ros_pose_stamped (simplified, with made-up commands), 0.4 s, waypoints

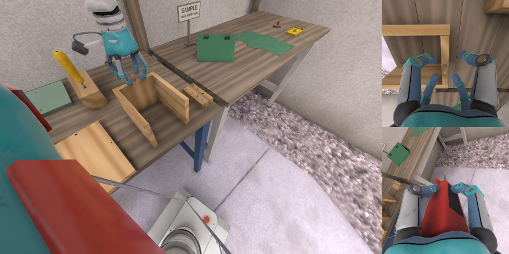R 378 -330 1023, 72 41 -56, -39 -43 -81, 34, tips 0 -24 122, 22 0 122, 0 23 122, -26 0 122. L 328 402 988, 0 1 -100, -53 85 1, 57, tips 0 43 123, 30 0 123, 0 -28 123, -28 0 123. Base. Head 35 55. Camera 135 41 1226, 47 33 -82, 57 -82 0
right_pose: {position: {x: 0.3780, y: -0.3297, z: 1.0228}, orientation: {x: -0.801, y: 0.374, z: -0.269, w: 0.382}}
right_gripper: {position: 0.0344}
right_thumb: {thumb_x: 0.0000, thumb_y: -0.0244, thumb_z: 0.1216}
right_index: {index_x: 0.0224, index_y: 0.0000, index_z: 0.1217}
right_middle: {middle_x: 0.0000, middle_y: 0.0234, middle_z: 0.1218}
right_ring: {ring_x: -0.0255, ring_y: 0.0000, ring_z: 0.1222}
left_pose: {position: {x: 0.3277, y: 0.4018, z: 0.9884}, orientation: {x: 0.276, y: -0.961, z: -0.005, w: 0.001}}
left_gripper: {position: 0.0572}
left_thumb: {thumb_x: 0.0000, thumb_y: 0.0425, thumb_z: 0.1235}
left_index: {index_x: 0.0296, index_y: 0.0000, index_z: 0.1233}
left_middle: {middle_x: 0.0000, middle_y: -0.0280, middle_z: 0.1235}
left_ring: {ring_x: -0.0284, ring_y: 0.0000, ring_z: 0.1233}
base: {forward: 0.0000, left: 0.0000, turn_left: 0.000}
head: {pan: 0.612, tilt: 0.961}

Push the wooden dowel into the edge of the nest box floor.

right_pose: {position: {x: 0.3779, y: -0.3297, z: 1.0235}, orientation: {x: -0.801, y: 0.374, z: -0.268, w: 0.382}}
right_gripper: {position: 0.0195}
right_thumb: {thumb_x: 0.0000, thumb_y: 0.0145, thumb_z: 0.0898}
right_index: {index_x: -0.0246, index_y: 0.0000, index_z: 0.0726}
right_middle: {middle_x: 0.0000, middle_y: -0.0247, middle_z: 0.0727}
right_ring: {ring_x: 0.0245, ring_y: 0.0000, ring_z: 0.0721}
left_pose: {position: {x: 0.3273, y: 0.4011, z: 0.9815}, orientation: {x: 0.276, y: -0.961, z: -0.005, w: 0.001}}
left_gripper: {position: 0.0725}
left_thumb: {thumb_x: 0.0000, thumb_y: 0.0422, thumb_z: 0.1233}
left_index: {index_x: 0.0426, index_y: 0.0000, index_z: 0.1234}
left_middle: {middle_x: 0.0000, middle_y: -0.0431, middle_z: 0.1236}
left_ring: {ring_x: -0.0435, ring_y: 0.0000, ring_z: 0.1235}
base: {forward: 0.0001, left: 0.0000, turn_left: -0.001}
